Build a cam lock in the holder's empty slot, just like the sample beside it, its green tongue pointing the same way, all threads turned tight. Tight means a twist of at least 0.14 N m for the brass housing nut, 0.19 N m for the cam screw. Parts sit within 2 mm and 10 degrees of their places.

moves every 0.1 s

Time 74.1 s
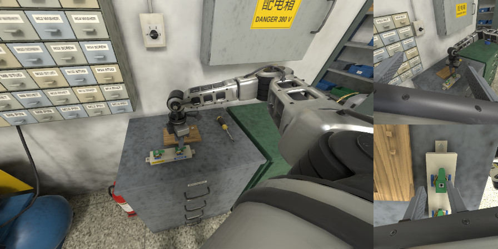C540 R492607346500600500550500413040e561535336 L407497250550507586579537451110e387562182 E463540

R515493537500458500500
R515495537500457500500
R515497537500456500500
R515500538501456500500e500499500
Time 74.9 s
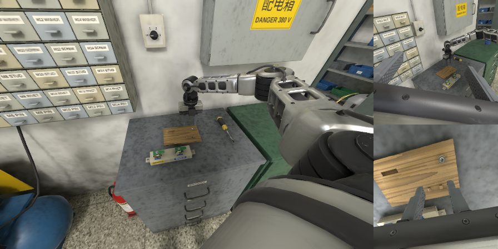C540 R505607378500600499597500525040e560536336 L407497250550507586579537451110e388562182 E463540

R509506523501468500500
R506509514501480500500
R503511509
R501509505
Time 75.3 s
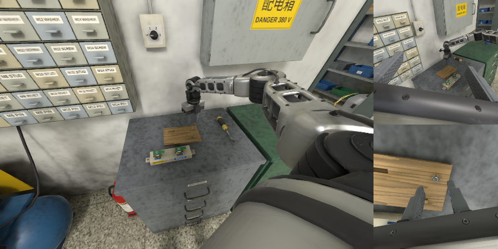C540 R508611386500600500585500553040e557538336 L407497250550507586579537451110e388562182 E463540

R500504501500499500500
R500500500
hold
R500500500500501500489
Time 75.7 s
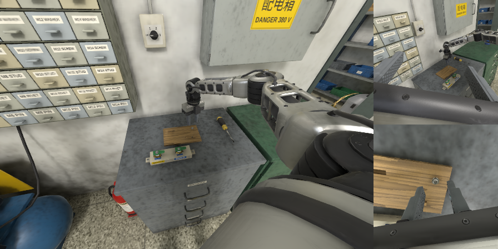C540 R508612386500600500584500554040e556539336 L407497250550507586579537451110e388562182 E463540

R500505499
R500511498500500500497
R500515499
R501515499
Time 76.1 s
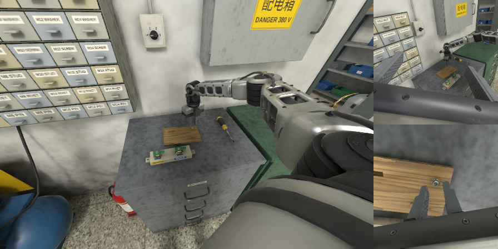C540 R508616386500600500585500553026e556540336 L407497250550507586579537451110e388562182 E463540

R500513499
R500511500
R500506500
R500502500500500500474
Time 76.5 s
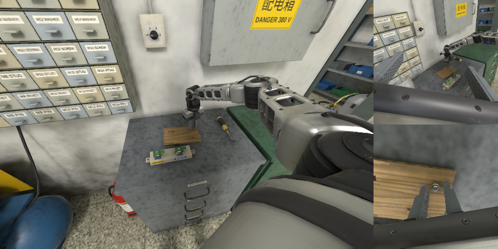C540 R508621386500600500584500554026e555542336 L407497250550507586579537451110e388562182 E463540

hold
R500500500
hold
hold
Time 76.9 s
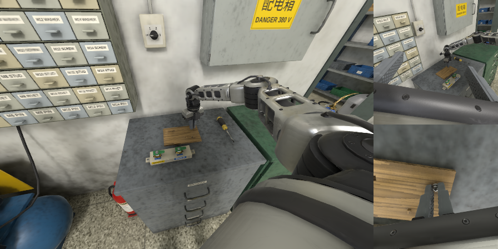C540 R508621386500600500584500554009e555542336 L407497250550507586579537451110e388562182 E463540

R500494500500497500500
R500487500500493500500
R498485495500482500500
R495486489500469500500
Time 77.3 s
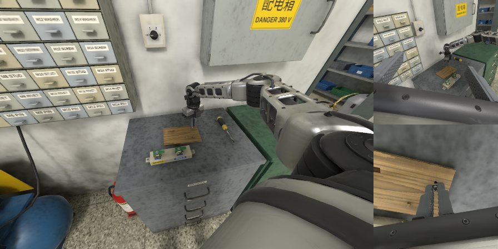C540 R507616385500600500576500565009e556540336 L407497250550507586579537451110e388562182 E463540

R494488484500461500500
R492490480500458500500
R492491478500458500500
R491492477500458500500e507493499
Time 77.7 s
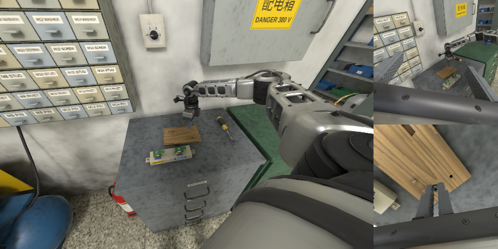C540 R504612376500600501524499597009e561538335 L407497250550507586579537451110e388562182 E463540

R491492477499458500500e504492500
R491493477499458500500
R491494477499458500500
R492495478500458500500
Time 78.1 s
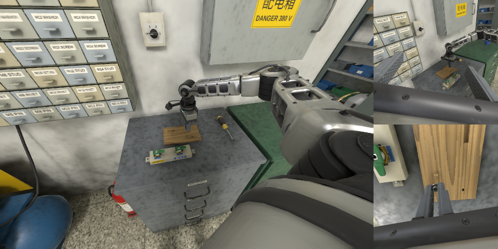C540 R500607366500600500461500592009e563535335 L407496250550507586579537451110e387561182 E463540

R492496479500458500500
R492496479500458500500
R492497480500458500500
R492498480499458500500
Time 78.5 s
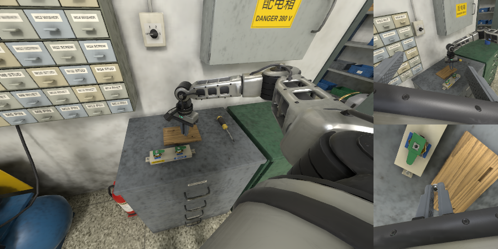C540 R497606357500600501413499550009e564534335 L407496250550507586579537451110e387561182 E463540

R492499480499458500500e497496501
R492500480500458500500
R492500480500458500500
R492500481500459500500
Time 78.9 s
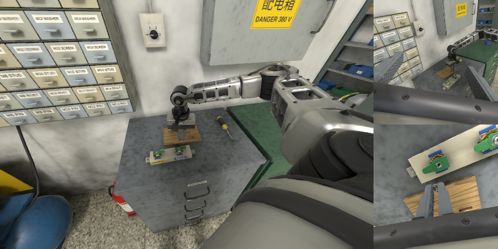C540 R493606348500600500401500488009e562534335 L407497250550507586579537451110e387562182 E463540

R494500484500463500500
R496501488500468500500
R497503491500479500500
R497504492500490500500
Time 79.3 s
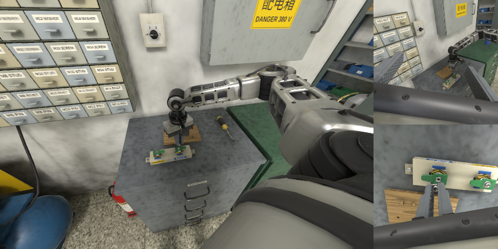C540 R491607343500600500417500445009e561535336 L407497250550507586579537451110e387562182 E463540

R498503495500496500500
R499502498
hold
R500500500
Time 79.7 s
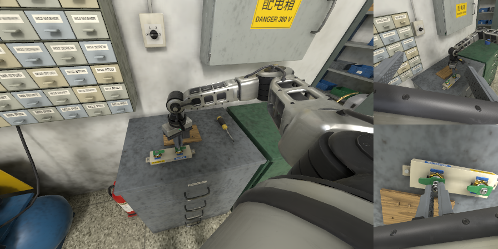C540 R491608341500600500419500442009e561535336 L407497250550507586579537451110e387562182 E463540

hold
R500501500
R500504501
R500506501
R500506500
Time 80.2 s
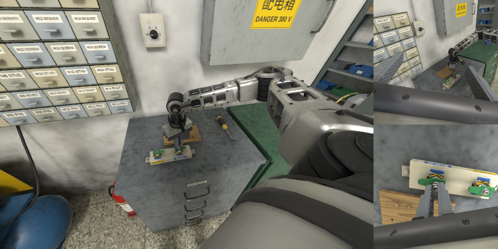C540 R491609341500600500419500442009e560536336 L407497250550507586579537451110e387562182 E463540

R500505500
R500505500
R500506500
hold
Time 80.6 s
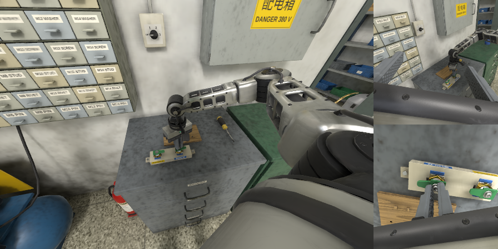C540 R491611341500600500419500442009e560536336 L407497250550507586579537451110e387562182 E463540

R500500500
hold
hold
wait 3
R500500500500523500500
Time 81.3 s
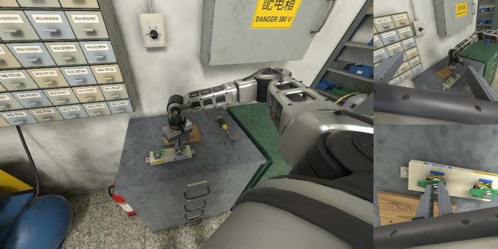C540 R491611341500600500419500442009e560536336 L407497250550507586579537451110e387562182 E463540

R500500500500546500500
R500500500500554500500
R500500500500555500500
R500500500499555500500e501499500
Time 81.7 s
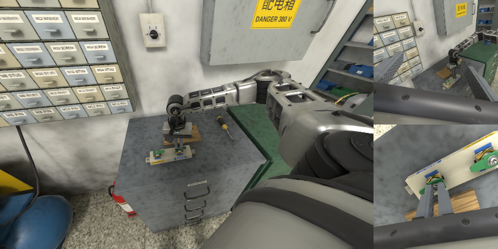C540 R491611341500600501401500514009e560538336 L407497250550507586579537451110e387562182 E463540

R500500500500555500500
R500500500500555500500
R500500500500555500500
R500500500500556500500
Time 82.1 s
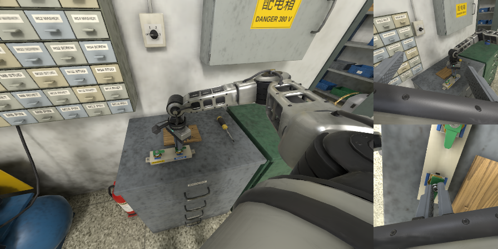C540 R491611341500600500443500582009e560538336 L407497250550507586579537451110e387562182 E463540

R500500500500556500500
R500500500500555500500e500500500
R500500500500555500500
R500500500500555500500
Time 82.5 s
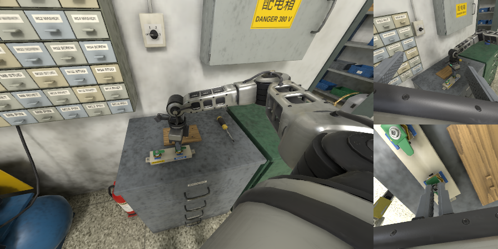C540 R491611341500600500524500597009e560539335 L407497250550507586579537451110e387562182 E463540

R500500500500555500500
R500500500500555500500
R500500500500555500500e500500500
R500500500500555500500
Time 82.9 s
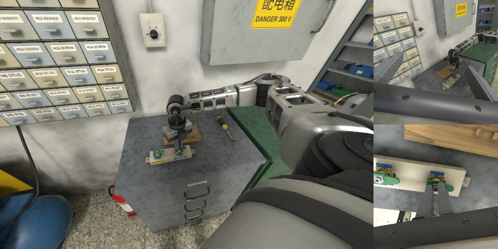C540 R491611341500600500588500547009e561540335 L407497250550507586579537451110e387562182 E463540

R500500500500555500500
R500500500500556500500
R500500500500556499500
R500500500500555499500e500501500
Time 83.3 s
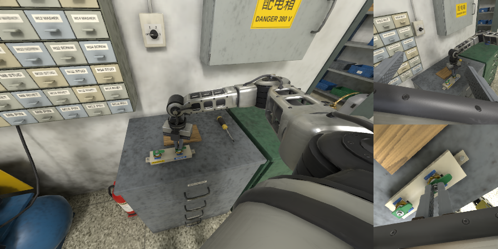C540 R491611341500600500594500466009e561542335 L407497250550507586579537451110e387562182 E463540

R500500500500551500513
R500500500500532500500
R501501500500512500500
hold
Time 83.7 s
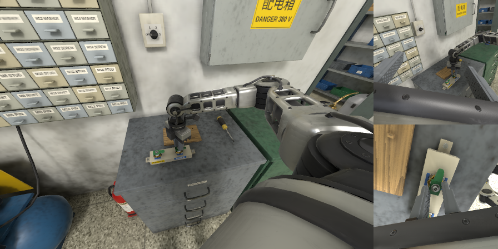C540 R491611341500600500566500425022e561542335 L407497250550507586579537451110e387562182 E463540

R500500500500496500500
R500500500500476500500
R500500500500455500500
R500500500500447500500e499495501
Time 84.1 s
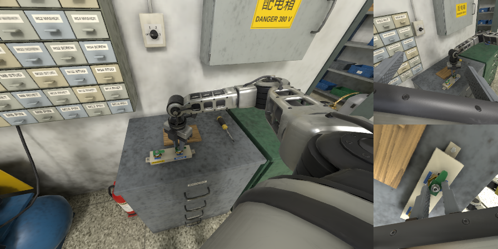C540 R491611341500600500588500452022e561542335 L407497250550507586579537451110e387562182 E463540

R500500500500445500500
R500500500500445500500
R500500500500445500500
R500500500500445500500
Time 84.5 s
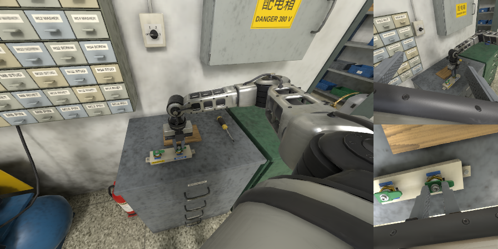C540 R491611341500600500594500533022e561541335 L407497250550507586579537451110e387562182 E463540

R499500500500445500500e499494501
R499500500500445500500
R500499500500444500500
R501500500500444500500
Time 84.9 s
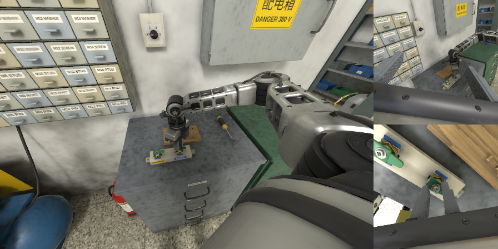C540 R491611341500600500548500588022e560539336 L407497250550507586579537451110e387562182 E463540

R500500500500445500500
R500500500500445500500
R500500500500445500500
R500500500500445500500e498495501
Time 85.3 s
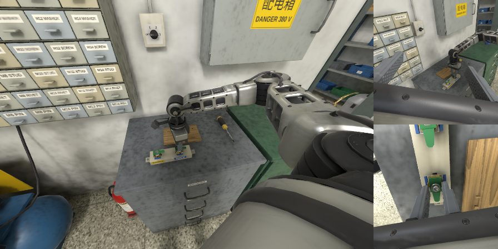C540 R491611341500600500457500590022e561539335 L407497250550507586579537451110e387562182 E463540

R500500500500445500500
R500500500500445500500
R500500500499445500500
R500500500500445500500
